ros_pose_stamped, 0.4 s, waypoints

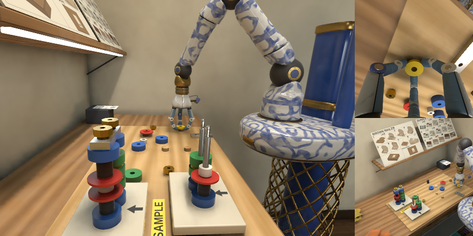R 370 -249 29, 0 0 -100, 28 96 0, 34, tips 0 -25 146, 22 13 145, -22 13 145. Base. Camera 713 600 300, -35 -91 -25, -94 35 4
pose: {position: {x: 0.3703, y: -0.2493, z: 0.0293}, orientation: {x: 0.143, y: 0.990, z: -0.002, w: 0.001}}
gripper: {position: 0.0343}
thumb: {thumb_x: 0.0000, thumb_y: -0.0245, thumb_z: 0.1457}
index: {index_x: 0.0223, index_y: 0.0130, index_z: 0.1454}
middle: {middle_x: -0.0216, middle_y: 0.0127, middle_z: 0.1454}
base: {forward: 0.0000, left: 0.0000, turn_left: 0.000}

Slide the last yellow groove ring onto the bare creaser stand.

pose: {position: {x: 0.3703, y: -0.2493, z: 0.0342}, orientation: {x: 0.143, y: 0.990, z: -0.002, w: 0.001}}
gripper: {position: 0.0197}
thumb: {thumb_x: 0.0000, thumb_y: -0.0159, thumb_z: 0.1422}
index: {index_x: 0.0104, index_y: 0.0059, index_z: 0.1401}
middle: {middle_x: -0.0098, middle_y: 0.0053, middle_z: 0.1401}
base: {forward: 0.0000, left: 0.0002, turn_left: 0.000}
